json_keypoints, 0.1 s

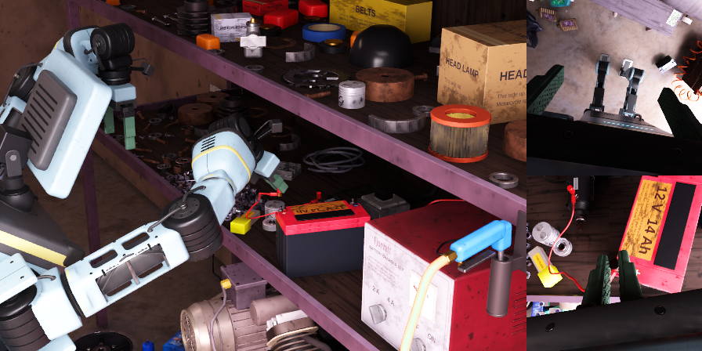R 737 -42 194, 64 11 -76, 18 -98 1, 11. L 422 108 329, -1 -1 -100, 0 -100 1, 110. Camera -207 -1604 977, 46 80 -38, 86 -50 -1
{"right": {"points": [660.0, -55.0, 285.3, 734.1, -26.6, 194.0, 739.7, -57.2, 194.3]}, "left": {"points": [422.8, 108.4, 448.6, 422.0, 42.7, 328.9, 421.9, 172.7, 328.2]}}

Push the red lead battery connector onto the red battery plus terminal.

{"right": {"points": [660.9, -56.4, 277.1, 736.3, -33.5, 186.0, 739.9, -53.3, 186.3]}, "left": {"points": [423.0, 108.3, 448.5, 422.2, 42.7, 328.8, 422.1, 172.7, 328.1]}}
